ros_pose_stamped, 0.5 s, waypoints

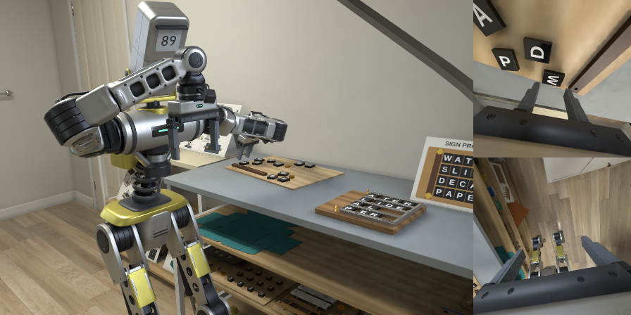R 386 -120 307, 0 0 -100, 0 -100 0, 110. L -210 656 50, -40 -1 -92, 2 -100 0, 48. Base. Camera 1125 -717 519, -69 68 -24, 71 70 -4
right_pose: {position: {x: 0.3856, y: -0.1197, z: 0.3069}, orientation: {x: -1.000, y: 0.001, z: 0.000, w: 0.000}}
right_gripper: {position: 0.1100}
left_pose: {position: {x: -0.2101, y: 0.6559, z: 0.0499}, orientation: {x: 0.979, y: 0.012, z: -0.204, w: 0.000}}
left_gripper: {position: 0.0479}
base: {forward: 0.0000, left: 0.0000, turn_left: 0.000}

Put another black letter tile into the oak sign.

right_pose: {position: {x: 0.3855, y: -0.1200, z: 0.3069}, orientation: {x: -1.000, y: 0.001, z: 0.000, w: 0.000}}
left_pose: {position: {x: -0.2078, y: 0.6585, z: 0.0251}, orientation: {x: 0.978, y: 0.016, z: -0.210, w: 0.003}}
base: {forward: 0.0001, left: -0.0001, turn_left: 0.000}
